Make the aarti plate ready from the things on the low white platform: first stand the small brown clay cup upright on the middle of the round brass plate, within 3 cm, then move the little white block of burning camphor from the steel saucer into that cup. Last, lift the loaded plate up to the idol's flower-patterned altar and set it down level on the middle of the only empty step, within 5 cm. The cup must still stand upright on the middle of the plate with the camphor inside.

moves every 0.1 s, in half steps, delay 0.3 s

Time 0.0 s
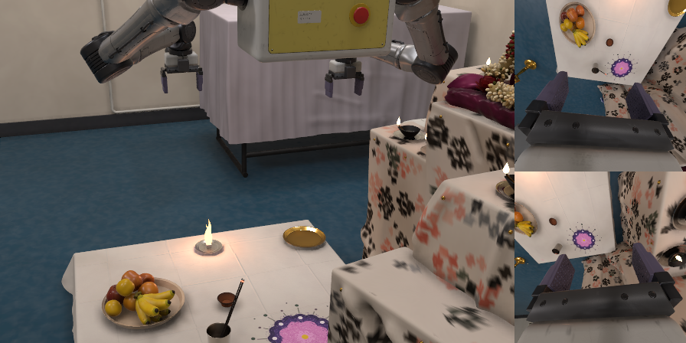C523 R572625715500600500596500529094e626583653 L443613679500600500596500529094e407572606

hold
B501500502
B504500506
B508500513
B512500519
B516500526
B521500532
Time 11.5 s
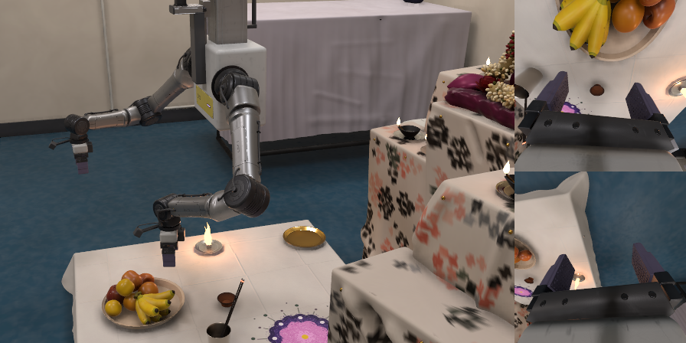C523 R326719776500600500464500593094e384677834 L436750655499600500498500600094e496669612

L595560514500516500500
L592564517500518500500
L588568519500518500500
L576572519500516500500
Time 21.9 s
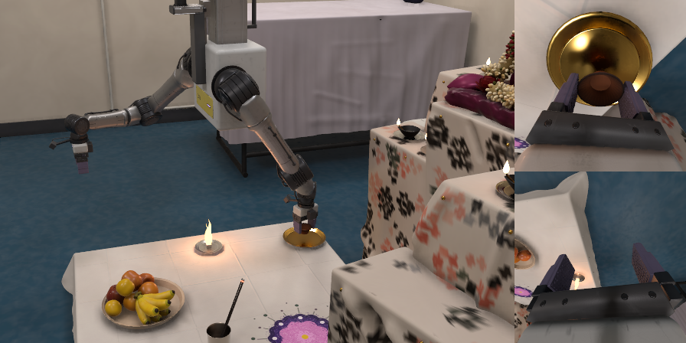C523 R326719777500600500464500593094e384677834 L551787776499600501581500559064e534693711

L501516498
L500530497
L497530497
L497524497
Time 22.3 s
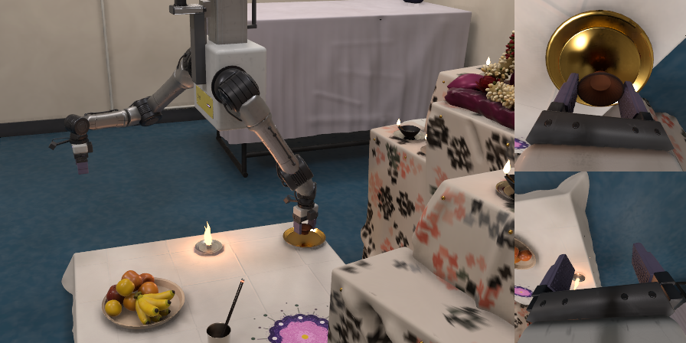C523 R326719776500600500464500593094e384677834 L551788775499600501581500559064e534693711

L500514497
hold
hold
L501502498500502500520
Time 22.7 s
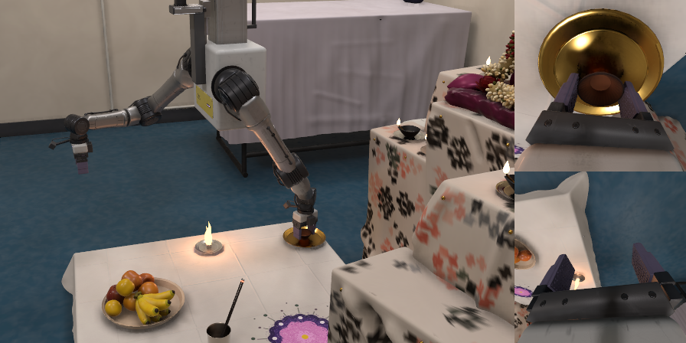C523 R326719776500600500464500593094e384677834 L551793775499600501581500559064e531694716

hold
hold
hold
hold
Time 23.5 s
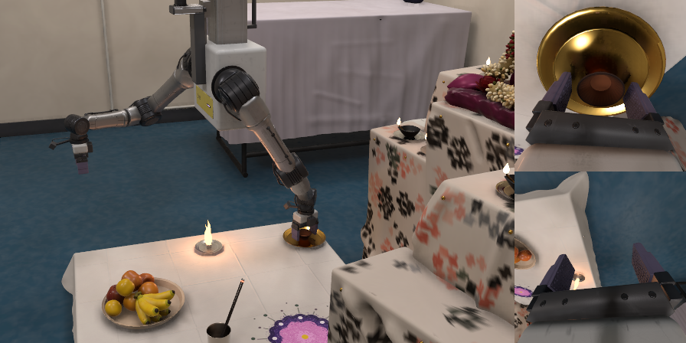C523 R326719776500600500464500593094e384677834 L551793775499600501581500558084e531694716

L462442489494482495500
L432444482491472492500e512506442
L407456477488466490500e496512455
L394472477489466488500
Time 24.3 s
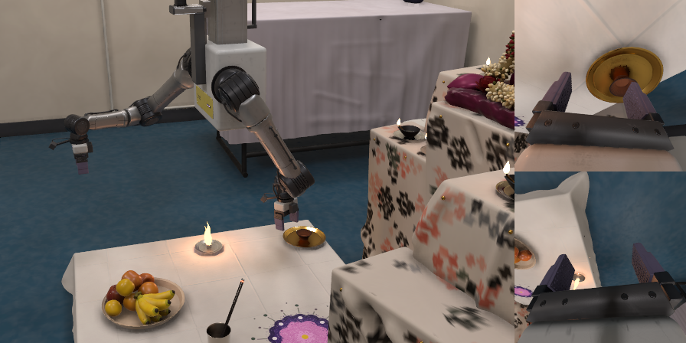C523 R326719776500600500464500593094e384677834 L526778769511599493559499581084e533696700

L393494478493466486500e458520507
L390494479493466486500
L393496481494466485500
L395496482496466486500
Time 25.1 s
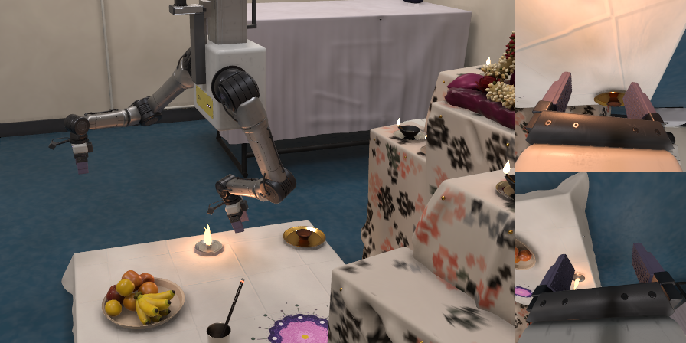C523 R326719777500600500464500593094e384677834 L478775759536593497508500600084e516703705

L399508483502468486500
L412514487502470486500e423508514
L438520490502476491500
L465522495501486496500
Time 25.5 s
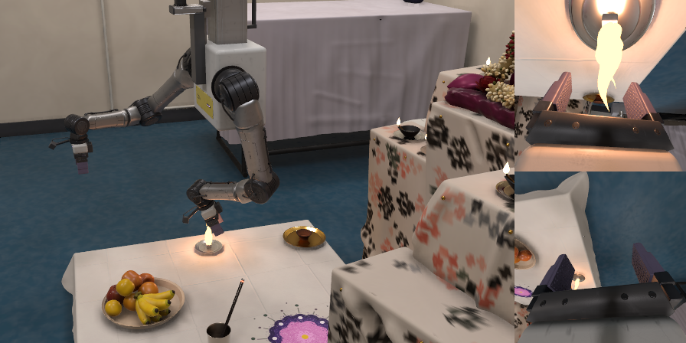C523 R326719776500600500464500593094e384677834 L459776756545589506486500599084e501706710

L488514498500494497500
hold
hold
hold
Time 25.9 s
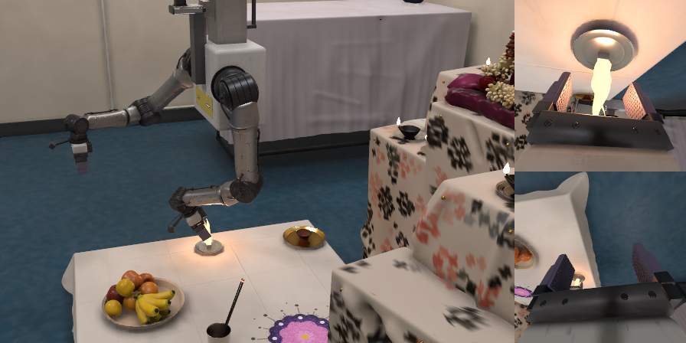C523 R326719776500600500464500593094e384677834 L449780754548587513474500597084e492707711

L515512504500500500460
L529524512500500500460
L534538513500500500460
L525548511
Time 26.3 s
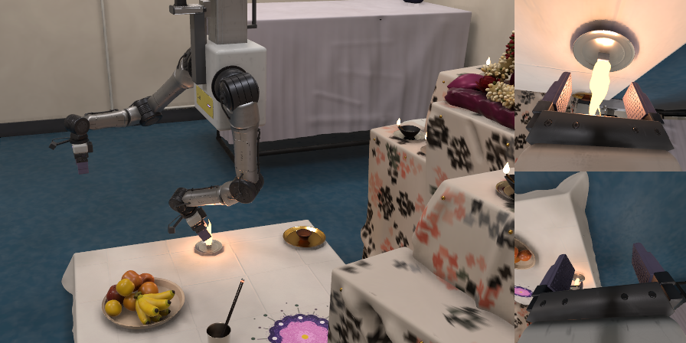C523 R326719776500600500464500593094e384677834 L450781755548587513474500597084e492706711

L510544506502500501463
L499532502e480502493
L497516497e485502490
Le495502493
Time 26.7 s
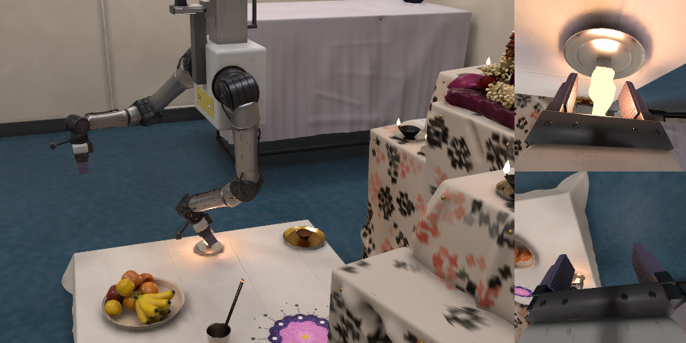C523 R327719777500600500464500593094e384677834 L456790757549586513474500597057e491706713

hold
hold
hold
hold
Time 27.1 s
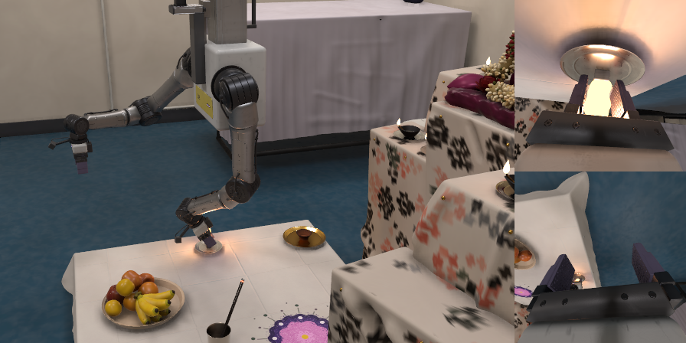C523 R326719776500600500464500593094e384677834 L455792757548587513474500597038e489707711

hold
hold
hold
L500500500500500500479
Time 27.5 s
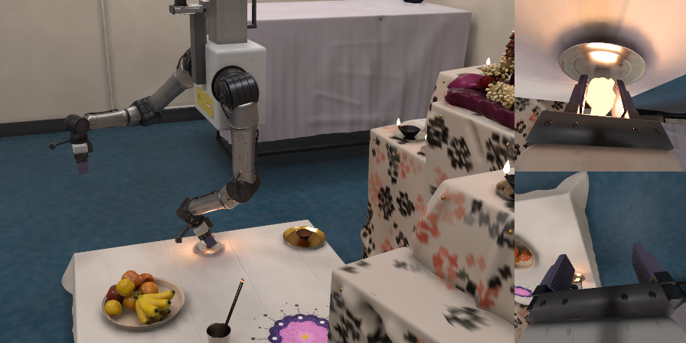C523 R326719776500600500464500593094e384677834 L455792757548587513474500597038e489707711

hold
hold
hold
hold
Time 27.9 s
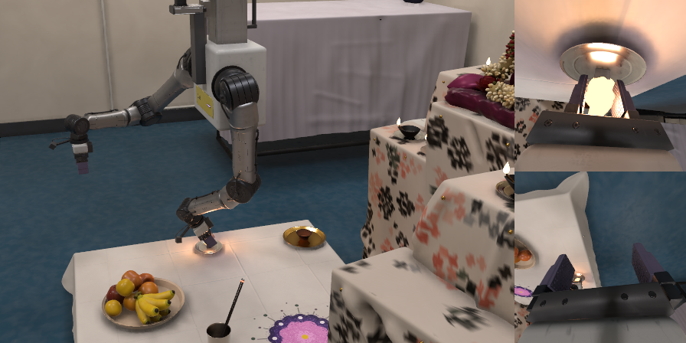C523 R326719776500600500464500593094e384677834 L456792757548587513474500597035e489707711

L502500501500500500494
hold
hold
L500496500
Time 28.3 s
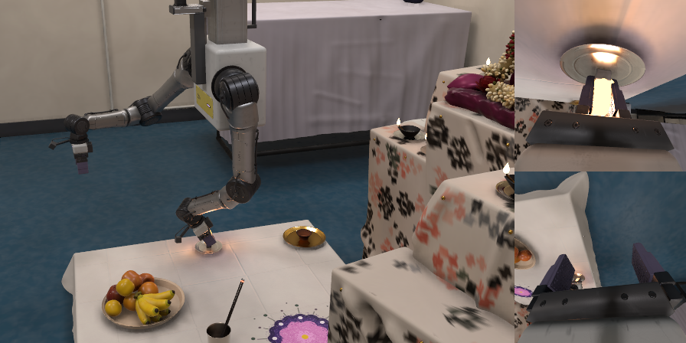C523 R326719776500600500464500593094e384677834 L455792757548587513474500597020e489707711

L503476500
L513454500500502500500
L540442508498508499500
L571442512498512499500
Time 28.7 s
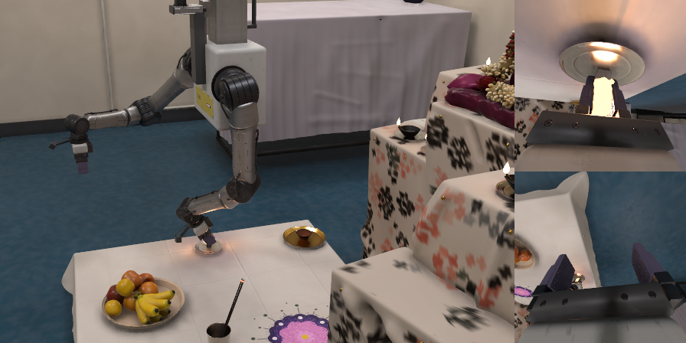C523 R326719776500600500464500593094e384677834 L455790757548587513474500597020e491707711

L594454519500514500500
L607468522500514500500
L611478523498514499500
L609484523501514498500
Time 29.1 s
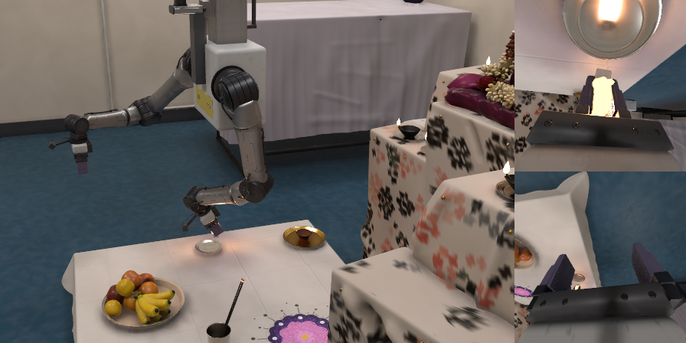C523 R326719776500600500464500593094e384677834 L471777760549587509483500598020e505705709

L607488522501514498500
L607490522500512500500
L610492521500512500500
L611494523500514500500e546478494
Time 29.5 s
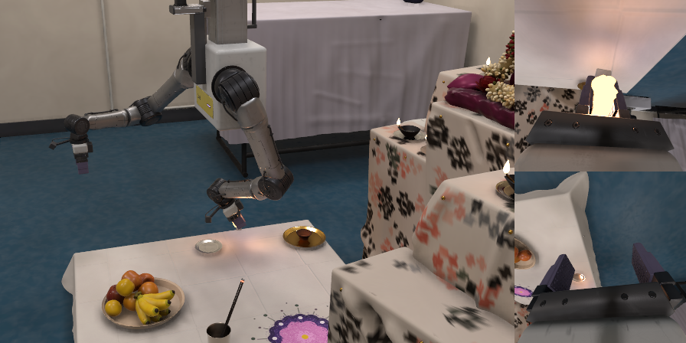C523 R326719776500600500464500593094e384677834 L492774764550587504492500600020e520701709

L610496521500514500500
L607498522500514500500
L608500520500514500500
L608504520501514498500
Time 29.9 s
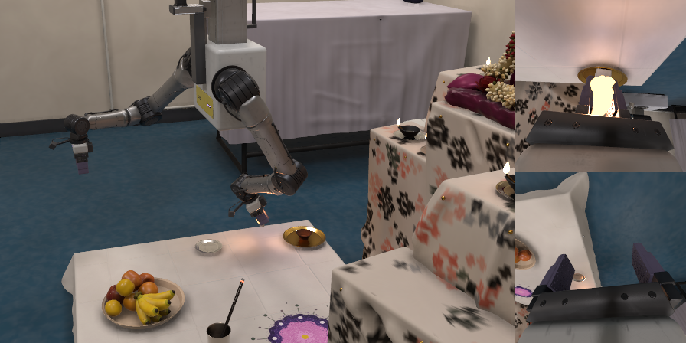C523 R326719776500600500464500593094e384677834 L518773770550587499503500600020e531696708

L604508519501512498500
L592514517500510500500
L563518511500508500500
L535520505500506500500
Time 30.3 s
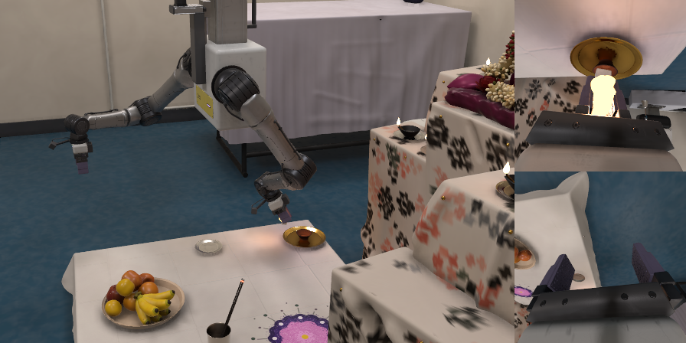C523 R326719776500600500464500593094e384677834 L538774773550587494512500599020e538691710

L513514503
hold
hold
hold
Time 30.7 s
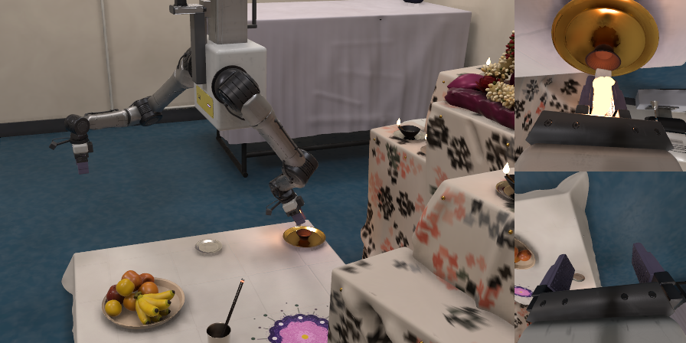C523 R326719776500600500464500593094e384677834 L548778775549587492516500599020e538690714

L513508497
L523516498
L525524498
L524530499
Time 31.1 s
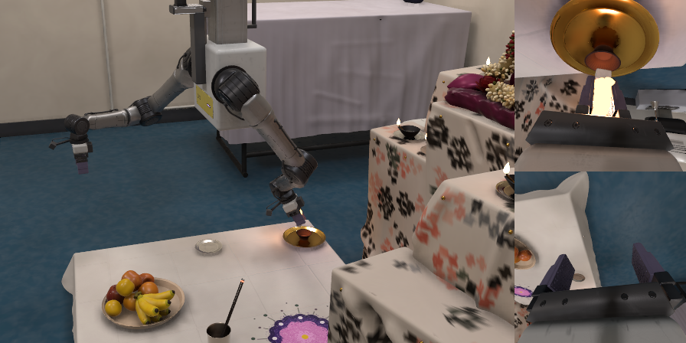C523 R326719776500600500464500593094e384677834 L549778775549587492516500599020e538690714

L516534500
L507536501
L500532500
L499522502
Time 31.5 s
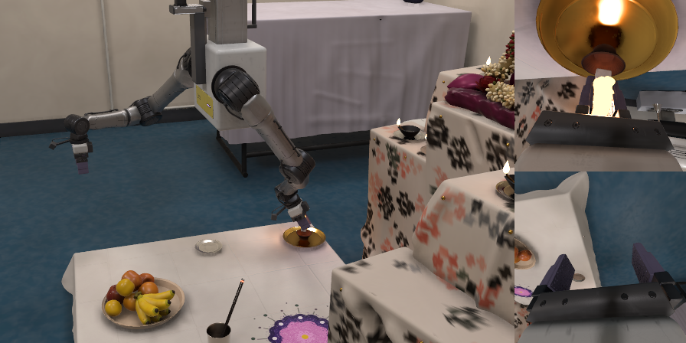C523 R326719776500600500464500593094e384677834 L554784775549587492516500599020e535691717

L500510500
hold
L501500498
hold
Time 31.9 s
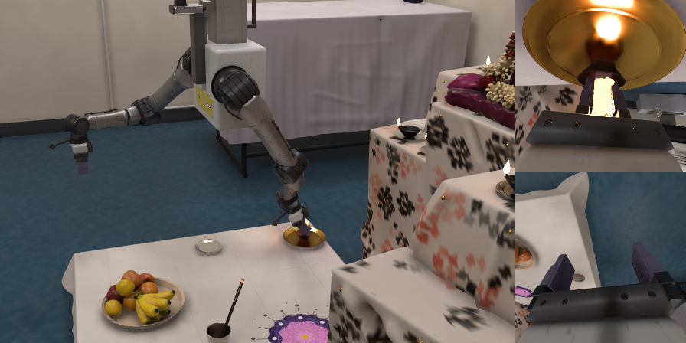C523 R326719777500600500464500593094e384677834 L554789775549587492516500599020e530692721

L498500499500500500510
L500500500500500500506
L500500500
hold
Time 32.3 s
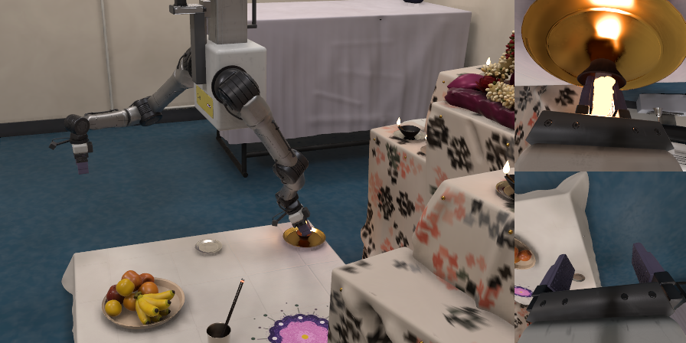C523 R326719776500600500464500593094e384677834 L554789775549587492516500599020e531692720

L500498500
L500484500502504501500
L497468500502508504500e525496474
L494466498504516508500
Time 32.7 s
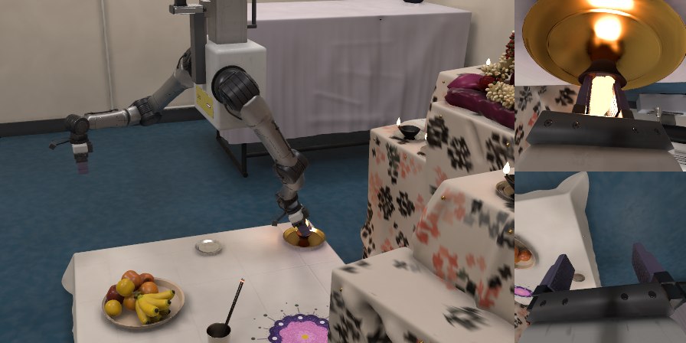C523 R326719776500600500464500593094e384677834 L554789775549587492516500599025e531692720

L489472491505526512500
L481478492507532514500
L474482491507532514500
L469490490510532513500
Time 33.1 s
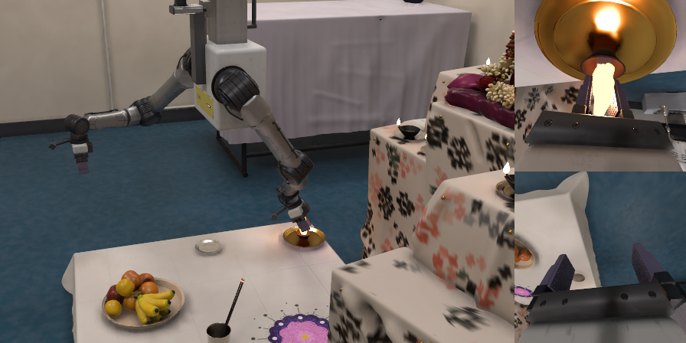C523 R326719776500600500464500593094e384677834 L553783774543590489528498596026e536691715

L468494489510532513500
L466500487511532515500
L468502489513532513500
L468506489512534510500
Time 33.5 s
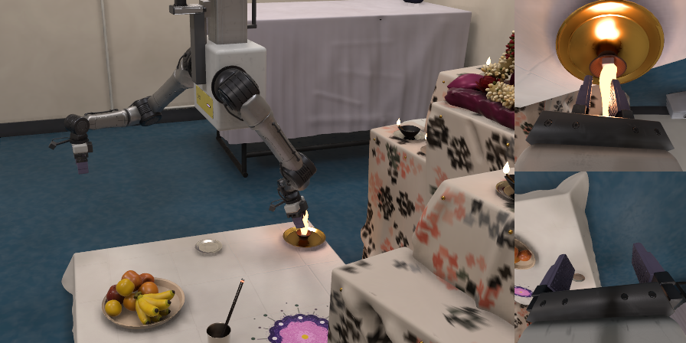C523 R326719777500600500464500593094e384677834 L547780772531594486550496586026e536692710

L466510490512534510500
L468512492514532509500
L471514491516532508500
L475518492516532508500
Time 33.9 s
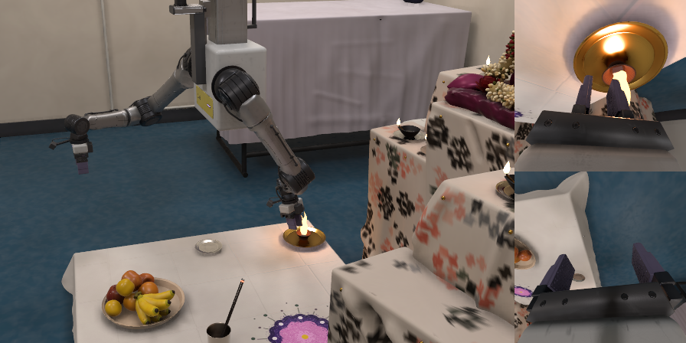C523 R326719776500600500464500593094e384677834 L540781770519598489570494571026e534695704

L477522494515530507500e471518476
L483524496515530504500
L487524497515528504500
L494520501512520502500
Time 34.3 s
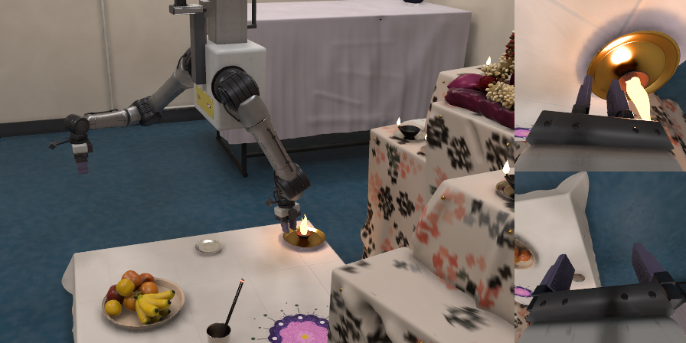C523 R326719776500600500464500593094e384677834 L533786768511599498587491549026e529699699

L497514500507512501500
hold
L502502501500502500500
hold
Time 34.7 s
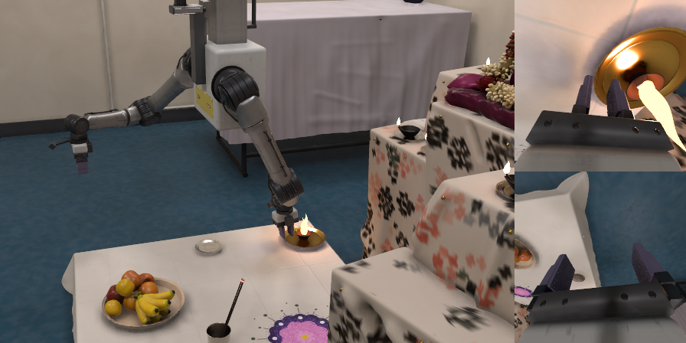C523 R326719776500600500464500593094e384677834 L532789768510599503593490537026e525701697

hold
L500510497
L501522496
L501528496
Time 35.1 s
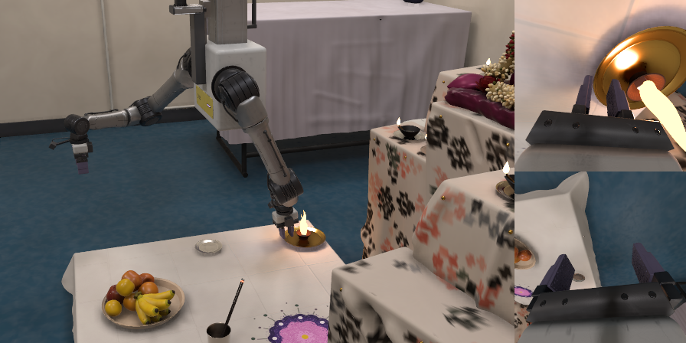C523 R326719776500600500464500593094e384677834 L532790768510599503593490536026e525701697

L501526498
L499522502
L499518502
L500510500
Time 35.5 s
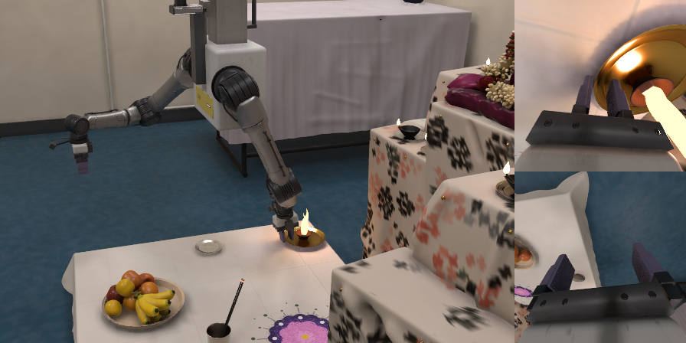C523 R326719776500600500464500593094e384677834 L532795767510599503593490536026e524701699

hold
hold
hold
L500504500500500500474
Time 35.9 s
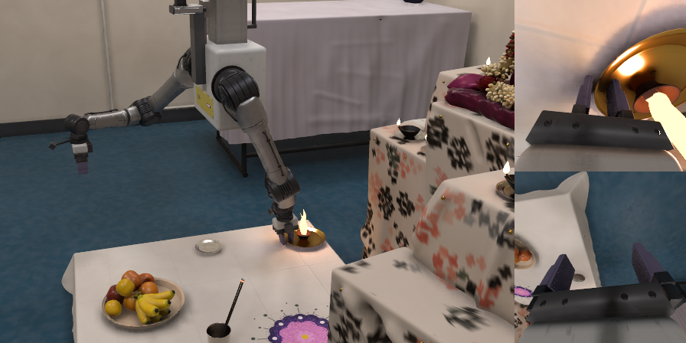C523 R326719776500600500464500593094e384677834 L532797767510599503593490536026e523701701

hold
hold
hold
L497506497
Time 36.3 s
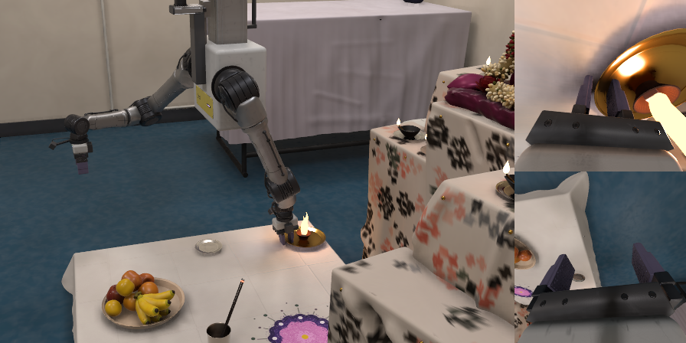C523 R326719776500600500464500593094e384677834 L532797767510599504593489536024e523701701

hold
L498504496502500494500
L500498497508502481500
L501496498512502471500
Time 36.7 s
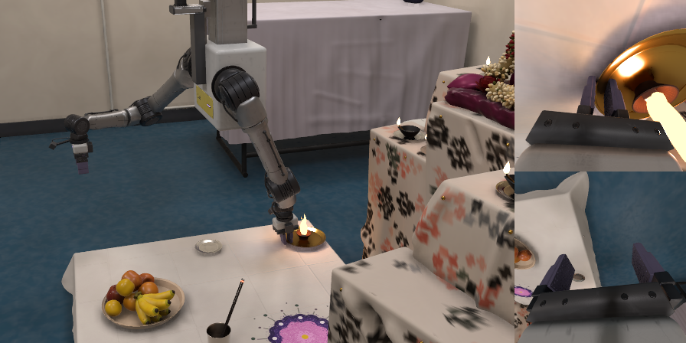C523 R326719776500600500464500593094e384677834 L533796768511599504593489536017e523701701

L501496498513500466500
L503496500513500466500
L503496500513500466500
L504496501513500466500
